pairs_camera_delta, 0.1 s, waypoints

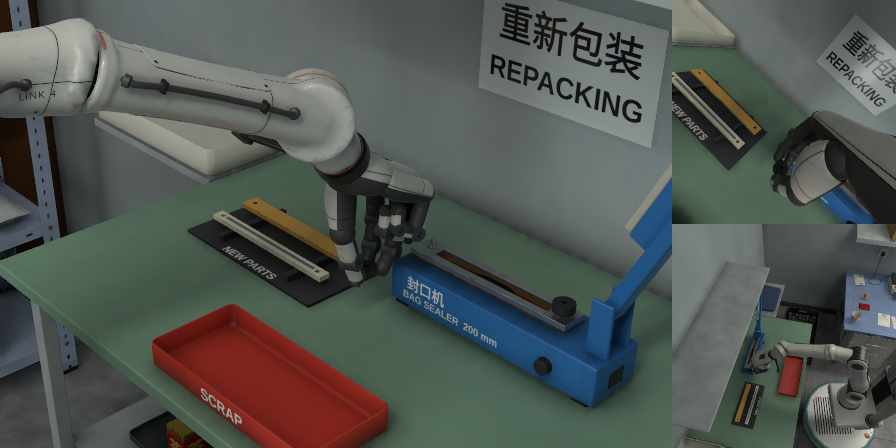R 39 52 1379, 1 88 48, 59 -39 71, 19, tips 21 46 176, 34 87 178, 9 87 178, -14 60 79, -31 59 72. Base. Camera 791, 0 -88 -48

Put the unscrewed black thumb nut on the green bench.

position x=-25 y=+44 z=+0 rotation rx=-0.5 ry=+1.0 rz=+1.1 grip=-15 thumb thumb_x=+1 thumb_y=+12 thumb_z=-3 index index_x=-2 index_y=-8 index_z=-3 middle middle_x=+0 middle_y=-6 middle_z=-3 ring ring_x=+0 ring_y=+0 ring_z=+0 little little_x=+1 little_y=+0 little_z=+0 | base forward=+0 left=+0 turn_left=+0.0
